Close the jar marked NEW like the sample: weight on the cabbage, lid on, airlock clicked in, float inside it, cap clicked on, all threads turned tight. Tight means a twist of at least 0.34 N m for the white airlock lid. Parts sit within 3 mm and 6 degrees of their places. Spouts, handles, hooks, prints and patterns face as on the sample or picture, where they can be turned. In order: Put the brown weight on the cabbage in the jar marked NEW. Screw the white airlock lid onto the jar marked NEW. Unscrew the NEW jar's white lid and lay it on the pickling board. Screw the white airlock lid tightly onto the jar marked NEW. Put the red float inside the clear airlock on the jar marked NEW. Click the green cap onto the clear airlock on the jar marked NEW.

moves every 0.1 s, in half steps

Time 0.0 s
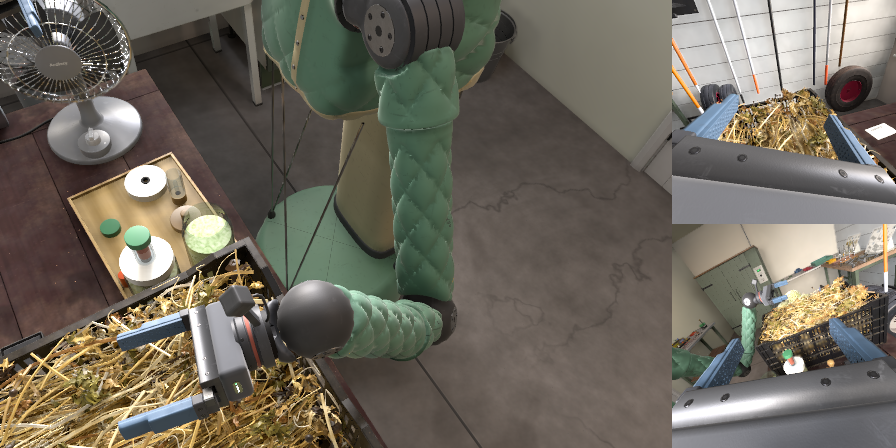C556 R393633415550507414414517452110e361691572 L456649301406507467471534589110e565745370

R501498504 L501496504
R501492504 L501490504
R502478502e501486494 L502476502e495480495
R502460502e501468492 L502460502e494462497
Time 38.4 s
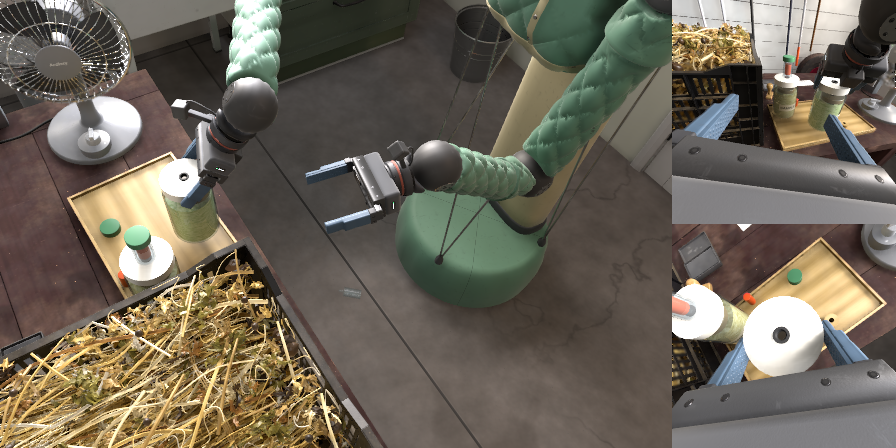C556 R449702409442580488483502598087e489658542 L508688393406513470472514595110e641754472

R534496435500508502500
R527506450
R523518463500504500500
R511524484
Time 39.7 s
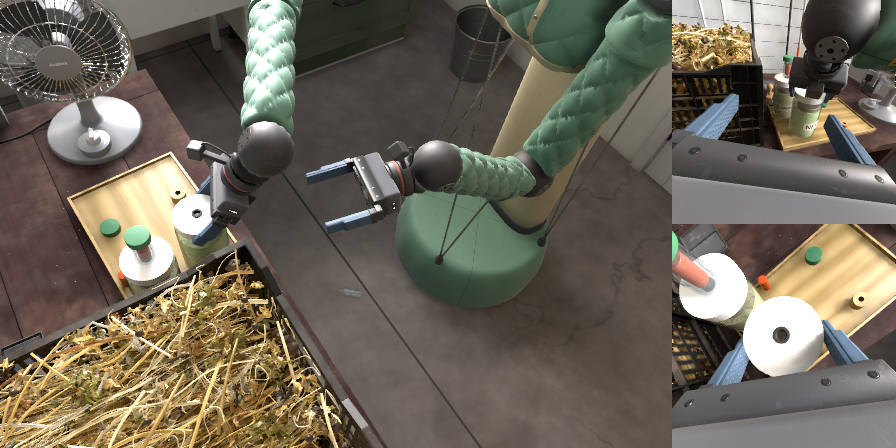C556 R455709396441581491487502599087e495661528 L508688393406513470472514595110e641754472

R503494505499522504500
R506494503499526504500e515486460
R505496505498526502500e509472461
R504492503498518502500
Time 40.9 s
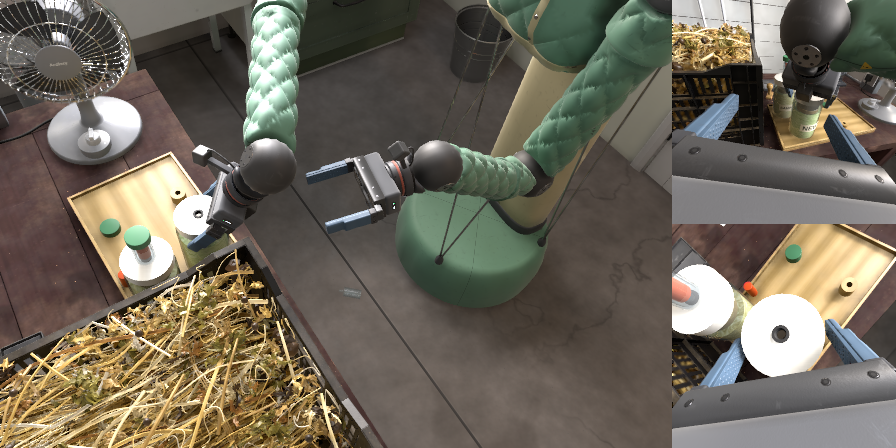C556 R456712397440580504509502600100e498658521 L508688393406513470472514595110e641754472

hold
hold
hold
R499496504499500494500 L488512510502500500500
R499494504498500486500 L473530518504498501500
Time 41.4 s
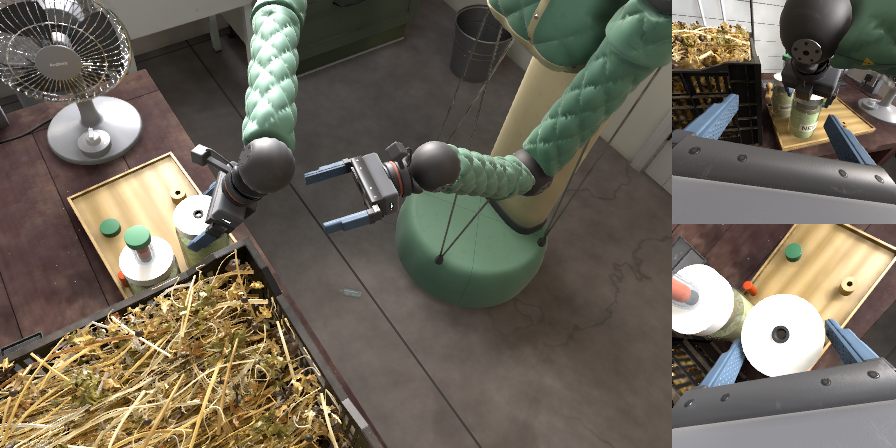C556 R456712397442581504509502600100e497658521 L506690394406513470472513595110e641754472

R499492504496502475500 L453552526506496499500e479496537
R502490502496502467500 L440564532508496499500e484496524
R502490502496502463500 L432570531510496500500e487498506
R504488503497502461500 L428572526510496500500e483496495
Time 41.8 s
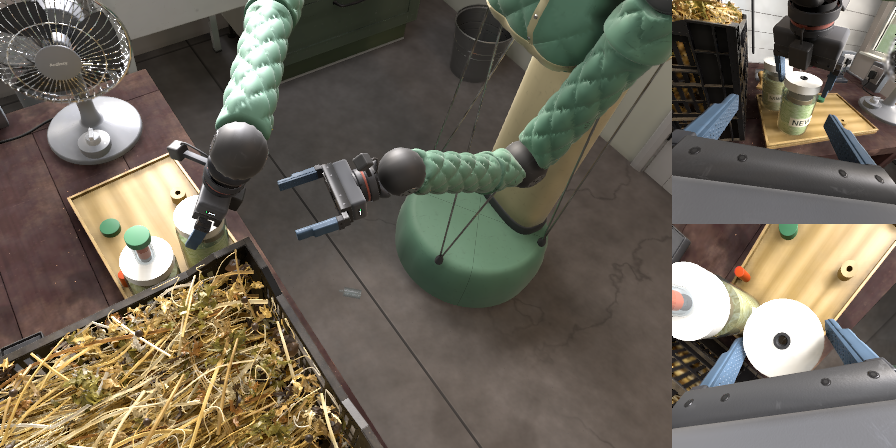C556 R455710397463593502511502599100e498659521 L493704399407516468469507595110e639754478

R504488501497502461500 L421568521510496500500e469494489
R504488503496502463500 L416560516510496500500e462492473
R504488503496502465500 L413546507508496499500e448488473
R504488503498502467500 L416534502504498501500e442486470
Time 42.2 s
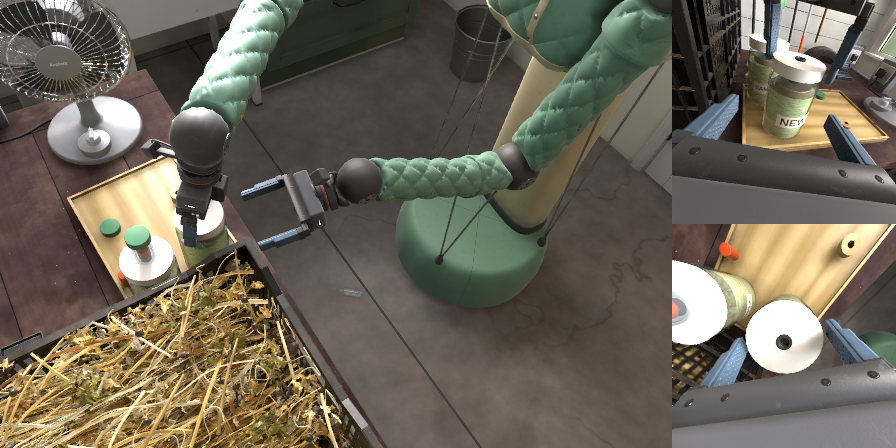C556 R456709397489599500513501599100e499659518 L476716401408518466466501594110e632752475

R504488503499502473500 L433520501e448486473
R504490503499502484500 L456510498e461488479
R504492503497500491500 L480498501e474490487
Le485494493
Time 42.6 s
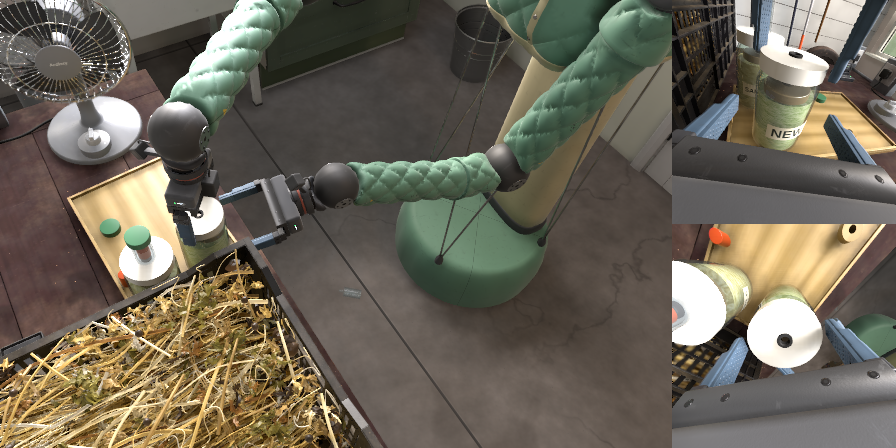C556 R456708397500600499513501599100e500658516 L467719401407518466466500594110e626750472

hold
hold
L487500496
R502498502 L473502491
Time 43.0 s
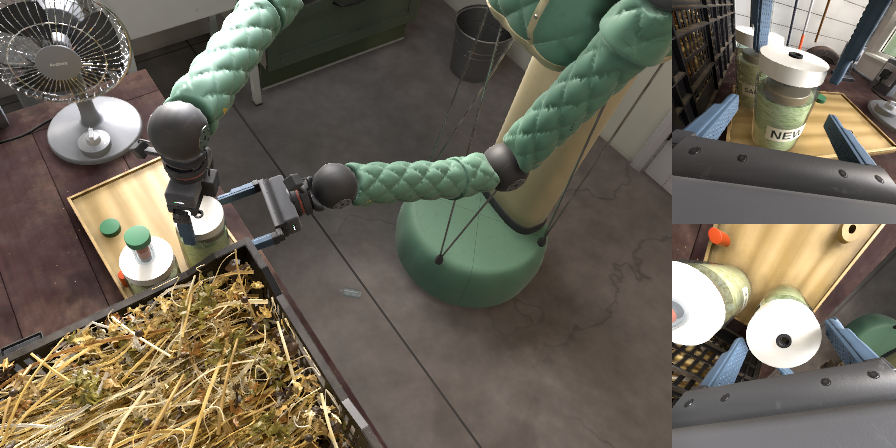C556 R456708397500600499513501599100e500659516 L466719400407518467466500594110e625750472

R502500502 L467502490e463488481
R502500502 L467502492e463488481
R502500502 L469504491e465486482
L471502491e465486482
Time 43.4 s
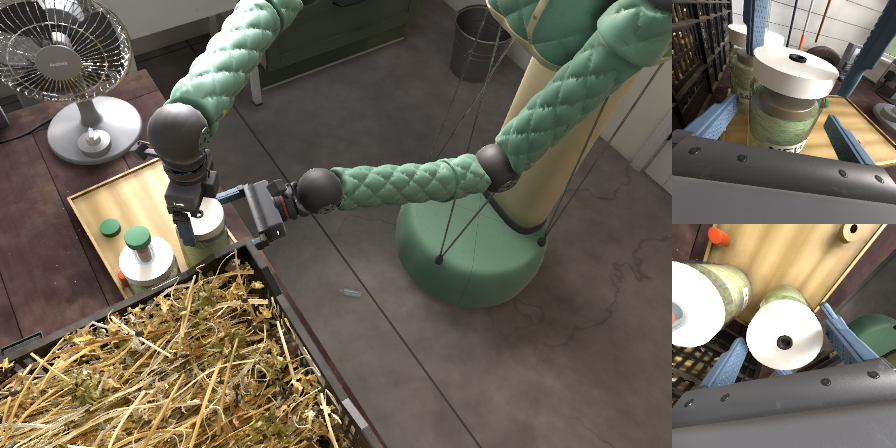C556 R456708397500600499513501599100e500659516 L459721398407518467466500594110e619748470

R504498503502502500500 L473502491e469486482
L477500494e471488483
R502496502500500500500 L486498498e478490488
Le487496492
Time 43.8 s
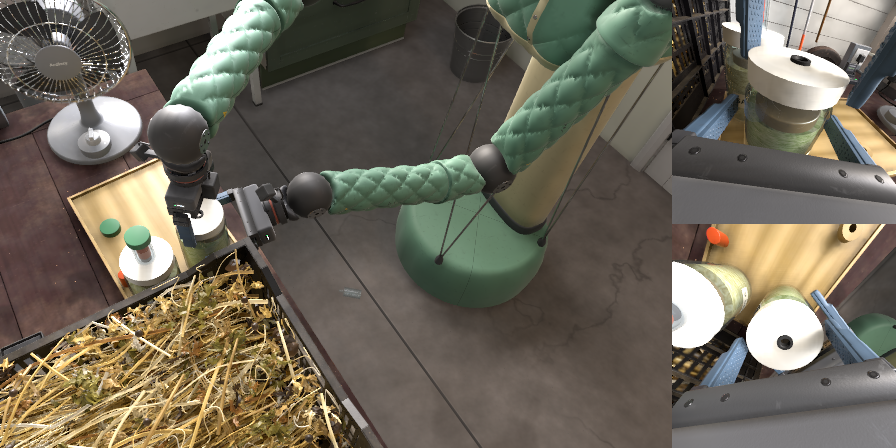C556 R456709397500600500514500599100e500659516 L454721396407518467466500594110e615747468

hold
R504496503500500500474 L502496502500500500468
L502496502
hold
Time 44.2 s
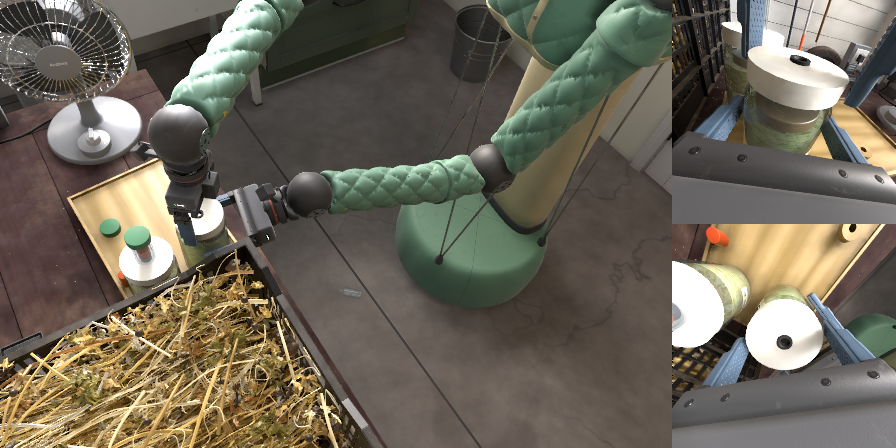C556 R456709397500600500514500599087e500659516 L454721396407518467466500594091e615747468

hold
L502496502
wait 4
R502496502500492500500
R502496502500482500500
R501496504500468500500
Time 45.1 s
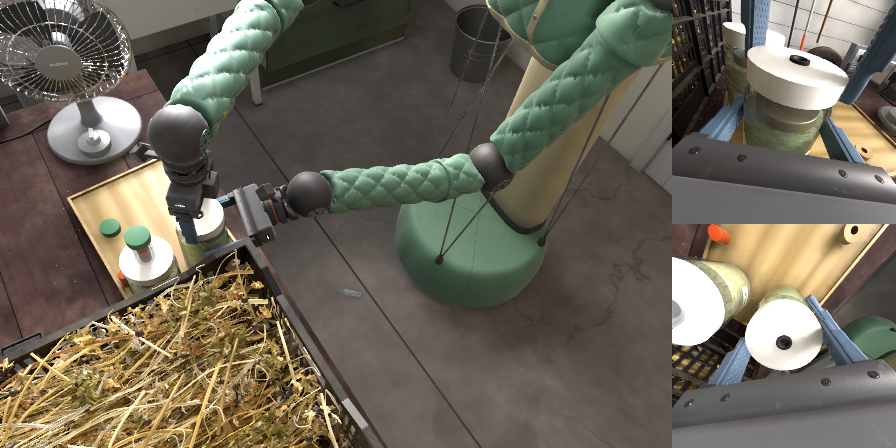C556 R456709397500600500509500600087e500659516 L454721396408518466465500594091e615747469

R501496504500452500500
R501496504500426500500
R502496502500402500500
R502496502500392500500
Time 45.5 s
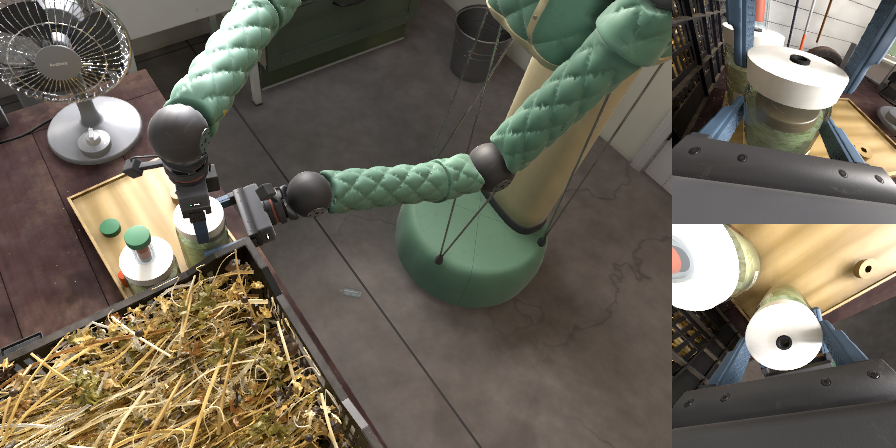C556 R456709397500600500462500593087e499656517 L454721396408518466466500594091e615747468

R502496502500388500500
R502496502500388500500
R502496502500390500500
R501496504500392500500
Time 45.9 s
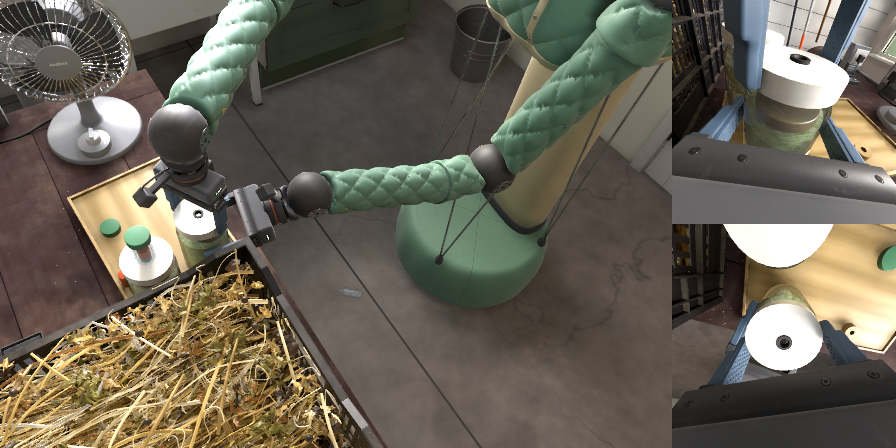C556 R456708397500600500408500538087e498652517 L454721396407518467466500594091e615747468

R501496504500390500500
R501496504500392500500e509496481
R502496502500390500500
R502496502500392500500
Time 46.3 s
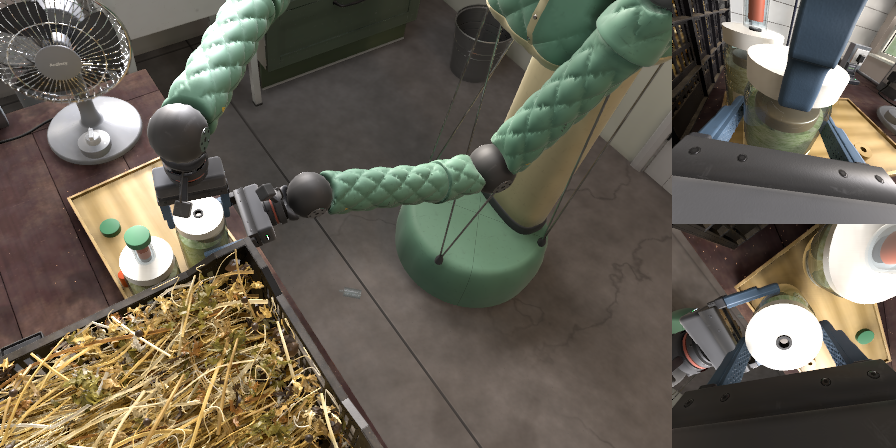C556 R456708397500600500408500461087e497650517 L454721396407518467466500594091e615747468

R502496502500392500500
R502496502500390502500
R502496502500390502500
R502496502500390500500
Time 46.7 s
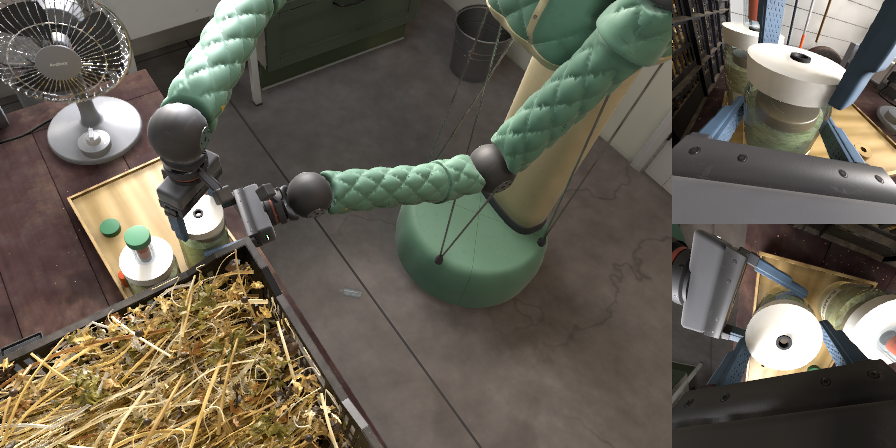C556 R456708397500600500462500407087e496647518 L454721396407518467466500594091e615747468

R500496502500392502500
R500496502500390502500e510498479
R500496502500392502500
R502496502500390502500
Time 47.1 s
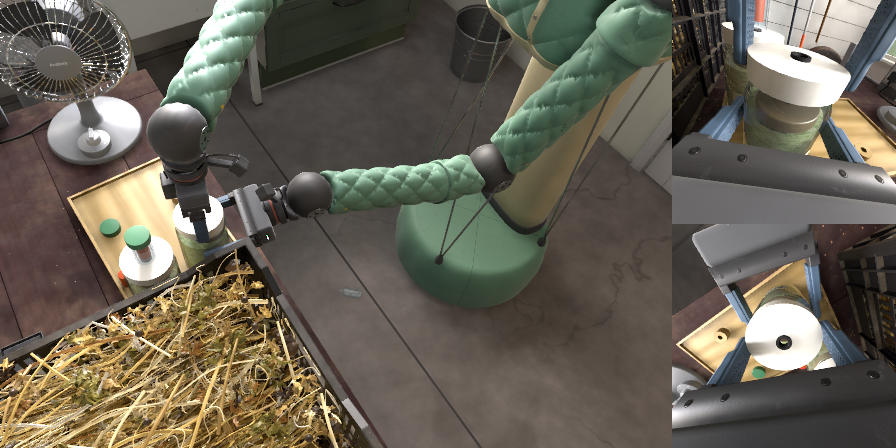C556 R456708397500600500538500408087e496646518 L454721396407518466466500594091e615747468

R502496502500396502500
R502496502500418502500
R502496502500448502500
R502496502500474500500
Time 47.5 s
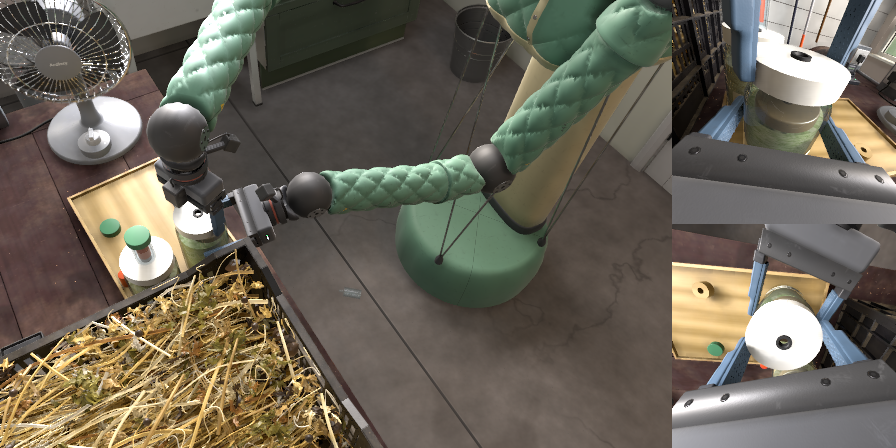C556 R456708397500600500583500444087e495644518 L454721396407518466466500594091e615747468

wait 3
R502496502500500502510
R502496502500500502508
hold
hold
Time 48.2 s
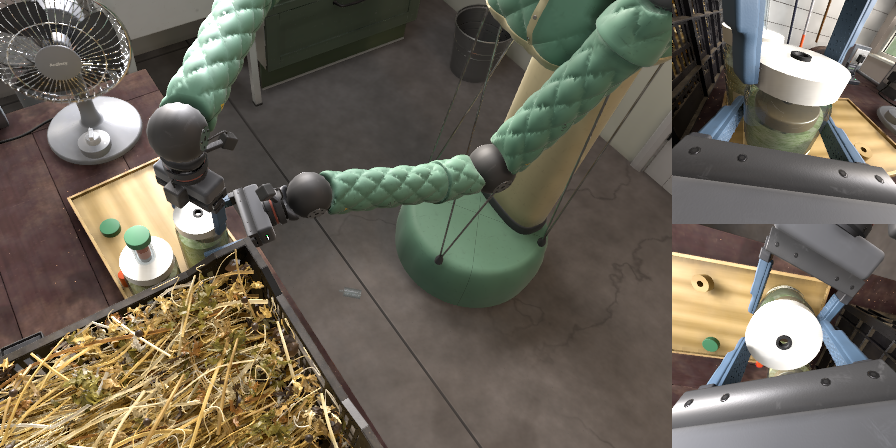C556 R456708397500600500585500448087e495644518 L454721396407518467466500594091e615747468

hold
hold
hold
hold
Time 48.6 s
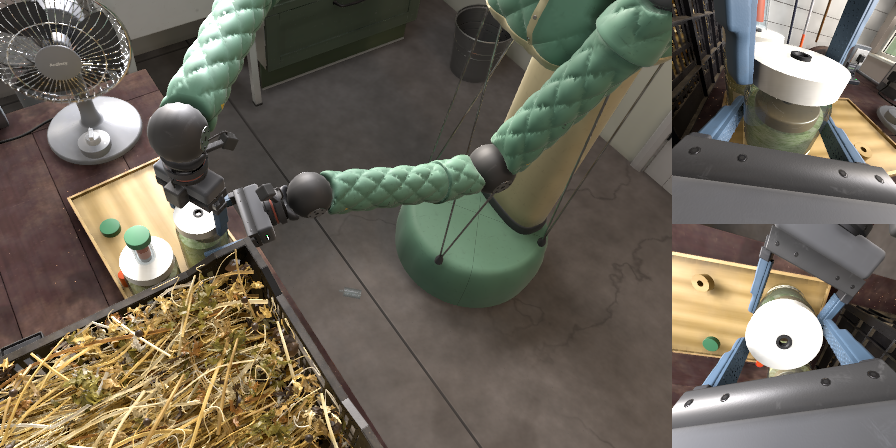C556 R456708397500600500585500448095e495643518 L454721396407518467466500594091e615747468

R502498502500524500500
R502498502498566500500
R502496502498598500500e515522484
R501496504500608500500
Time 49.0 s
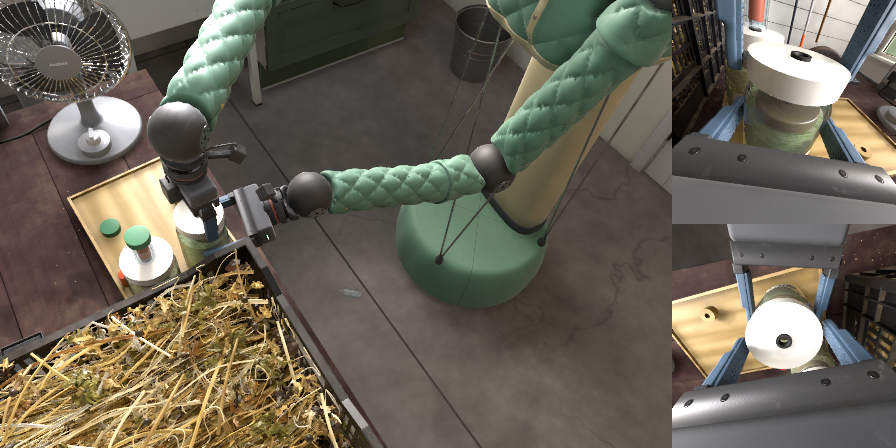C556 R456708397500600500550500413095e496645518 L454721396407518467466500594091e615747468

R504498503500608500500
R502496502500610500500
R502496502498610500500
R502496502498610500500
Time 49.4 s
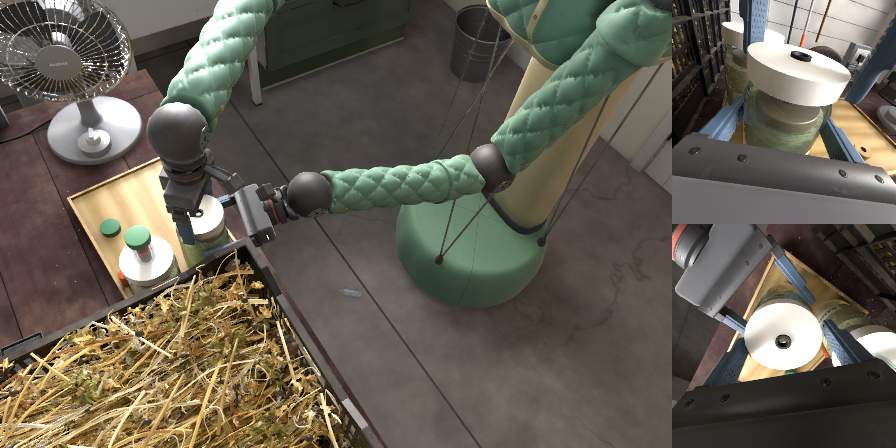C556 R456708397500600500474500403095e496647518 L455721396407518466466500594091e615747468

R501496504500610500500
R502496502500610500500
R504496503500612500500
R504498503500610500500e518520481
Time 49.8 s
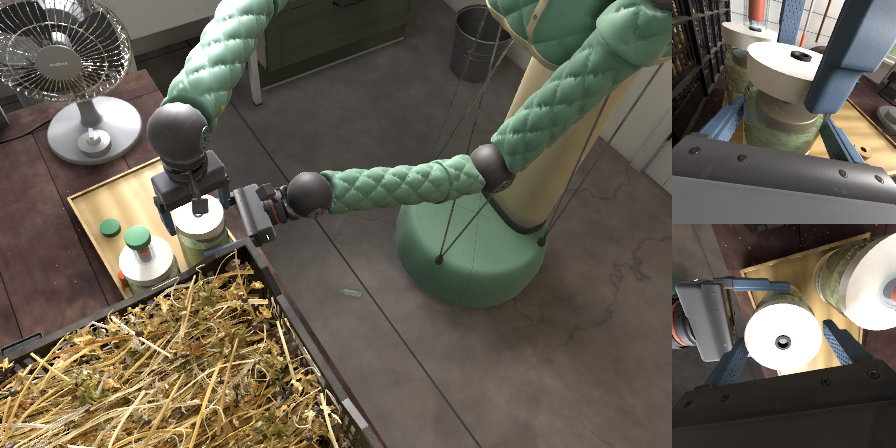C556 R456708397500600500414500450095e497648517 L454721396407518467466500594091e615747468

R501498504500610500500
R502498502500612500500
R502494502500610500500
R504496503500612500500
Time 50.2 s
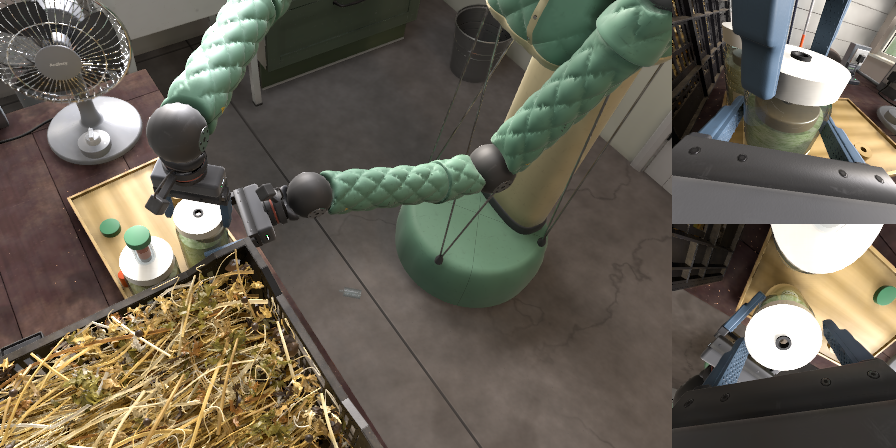C556 R456708397500600500404500526095e498651517 L454721396407518467466500594091e615747468

R501496504500610502500
R502496502500610502500e518518481
R502496502498610500500
R504498503498610500500
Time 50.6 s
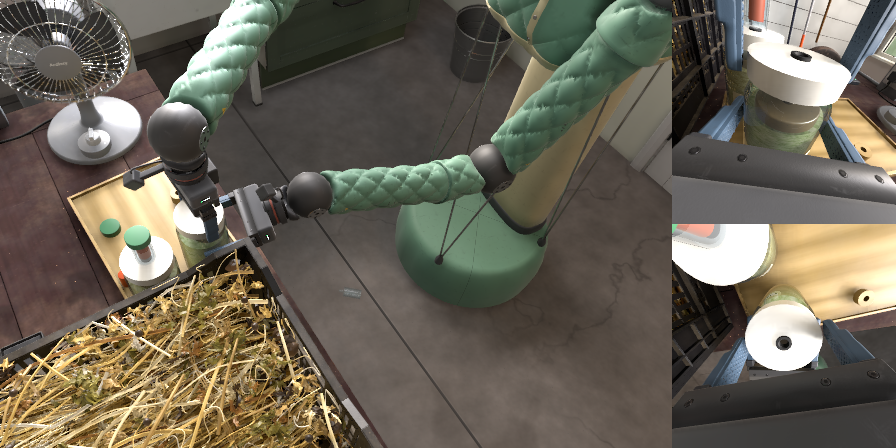C556 R456708397500600500451500587095e499655517 L455721396407518467466500594091e615747468

R502496502500610500500
R502498502500608500500
R502496502500610500500
R504496503500610500500
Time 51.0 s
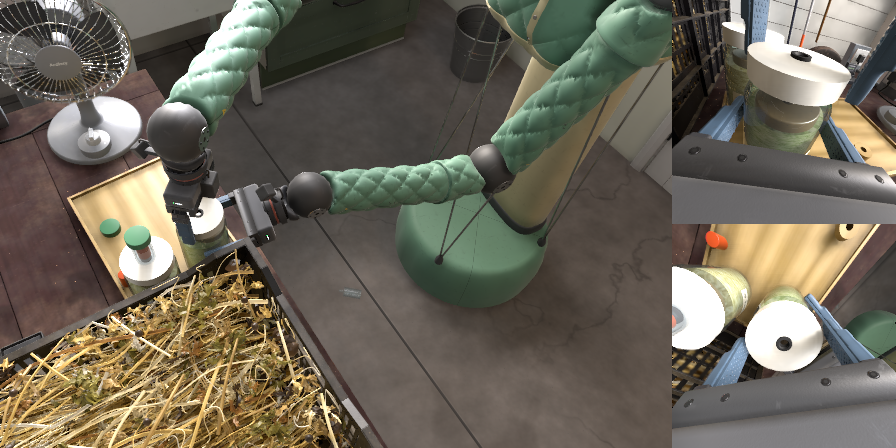C556 R456708397500600500527500596095e500657516 L454721396407518467466500594091e615747468

R504496503500588500500e518514477
R502498502500546500500
hold
hold
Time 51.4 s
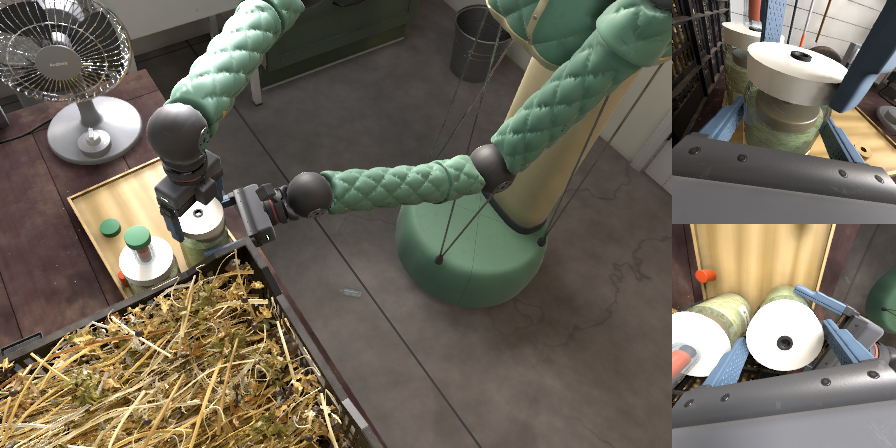C556 R456708397500600500554500584095e501660516 L454721396407518467466500594091e615747468

R503496505500498500479
hold
R502496502
hold
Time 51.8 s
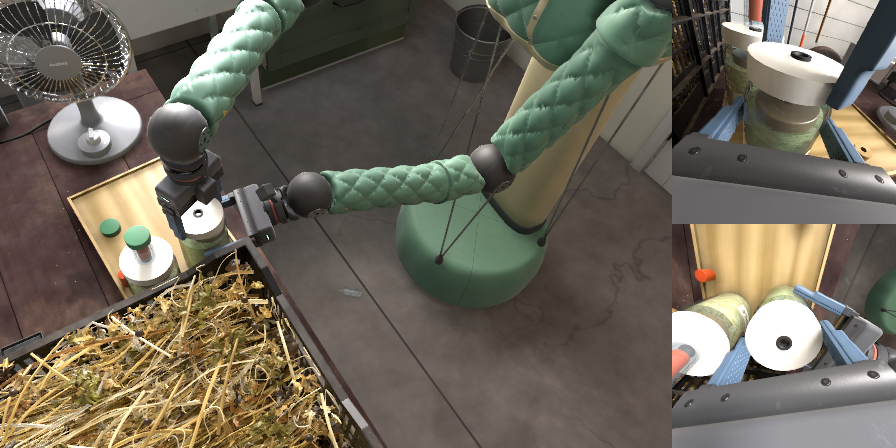C556 R456708397500600500554500584087e501660516 L454721396407518466466500594091e615747468

R502496502
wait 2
R502496502500482500500
R502496502500458500500
R502496502500426500500
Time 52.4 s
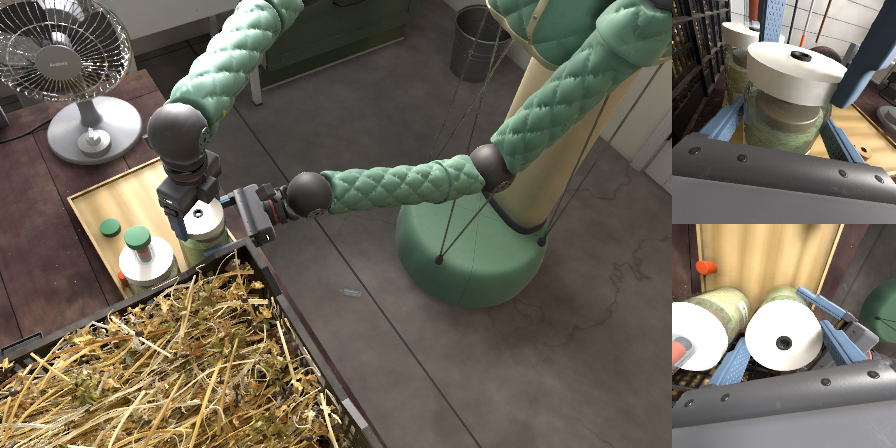C556 R456708397500600500541500591087e500659516 L454721396407518466466500594091e615747468

R502494502500404500500
R502494502500390500500
R502494502500388500500
R502494502500386500500
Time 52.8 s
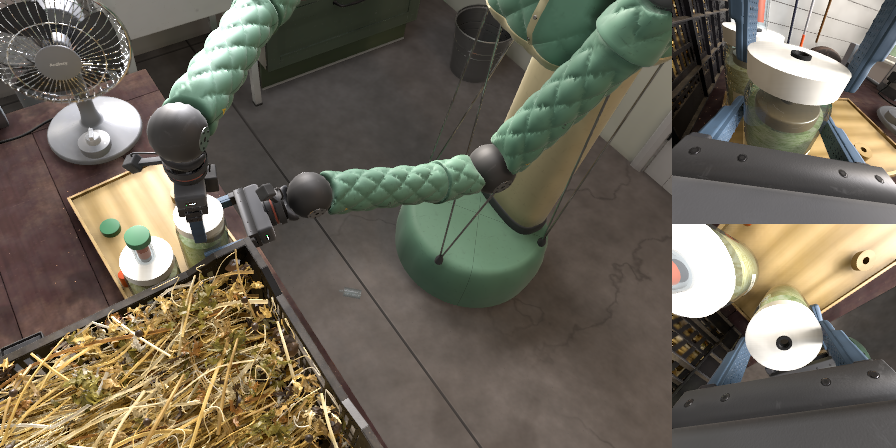C556 R456708397500600500470500595087e499655517 L454721396407518466466500594091e615747468

R501494504500388500500e507490483
R501494504500390500500
R502494502500390500500
R502494502500388500500
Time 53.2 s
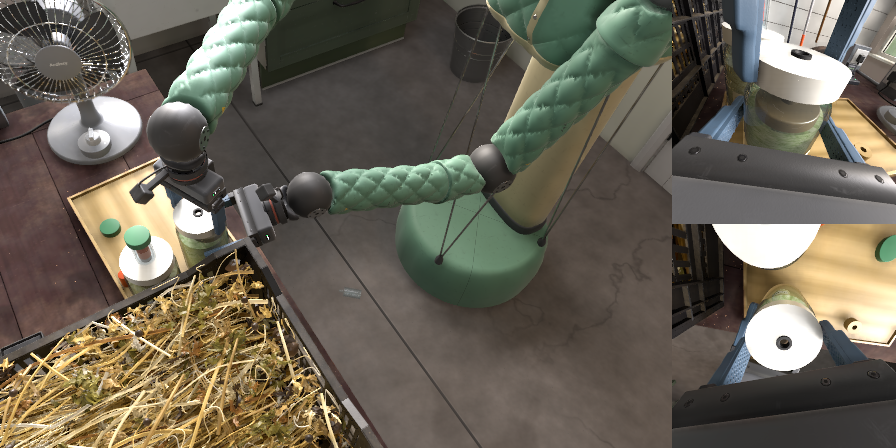C556 R456708397500600500411500545087e498653517 L454721396407518467466500594091e615747468

R501494504500388500500
R501494504500386500500
R501494504500388502500
R501494504500388502500
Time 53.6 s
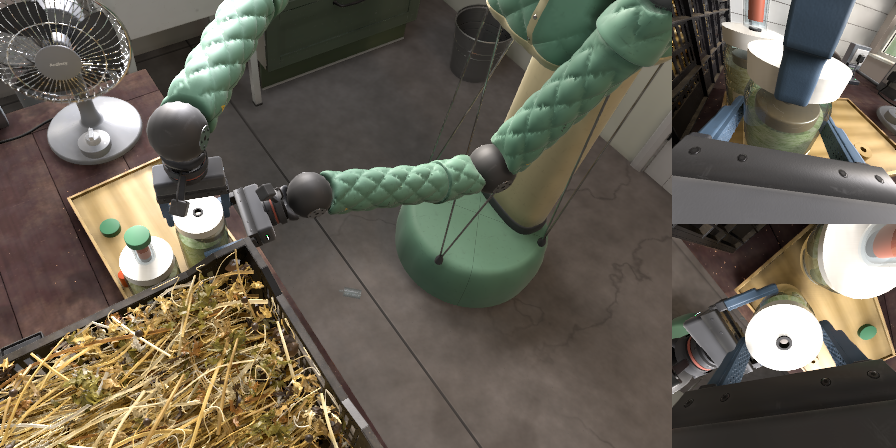C556 R456707397500600500406500466087e497649518 L454721397407518467466500594091e615747468

R500494502500390500500e512496480
R500494502500390502500
R502494502500386502500
R501494504500388502500
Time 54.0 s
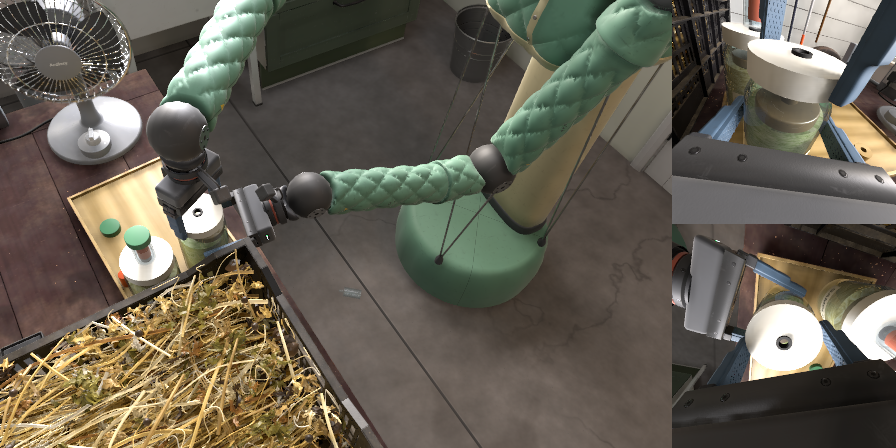C556 R456707397500600500459500409087e496647518 L454721396407518467466500594091e615747468

R501494504500394502500
R500494502500416502500
R502494502500444500500
R502492502500474500500
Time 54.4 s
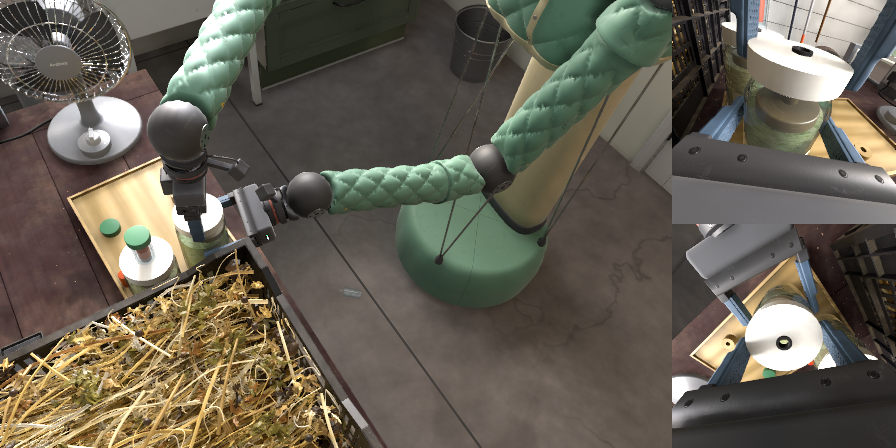C556 R456707397500600500518500402087e496645518 L454721396407518467466500594091e615747468

R502490502500492500500
hold
hold
R502496502
hold
